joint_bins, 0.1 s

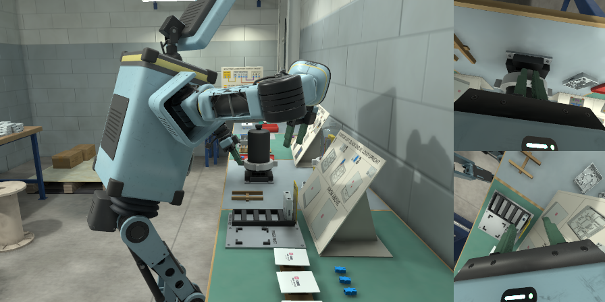R joints 144 79 -115 123 -66 88 119, 353 -333 254, -7 25 -97, 97 26 -1, 56. L joints 116 35 -124 133 -141 54 -100, 395 85 81, 40 -31 -86, 61 79 -1, 11. Torso joints 464. Base. Camera -357 -1218 506, 45 86 -24, 88 -47 -1

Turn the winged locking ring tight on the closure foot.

128 128 128 128 128 128 128 130 130 135 127 122 143 112 91 0 128 128 128 128
